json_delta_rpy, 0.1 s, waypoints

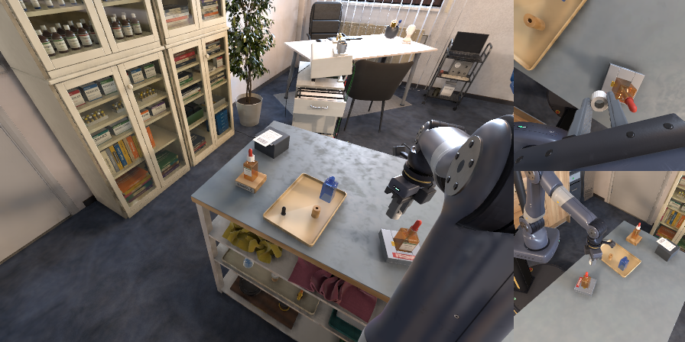R 457 -181 167, -1 1 -100, 47 -88 -1, 26. Base. Camera 25 159 666, 75 5 -66, 7 -100 0

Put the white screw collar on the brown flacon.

{"arm": {"position": {"x": -7.0, "y": -40.8, "z": 11.9}, "rotation": {"roll": 0.0, "pitch": 0.0, "yaw": 7.0}, "grip": 0.21}, "base": {"forward": 0.1, "left": 0.0, "turn_left": 0.0}}
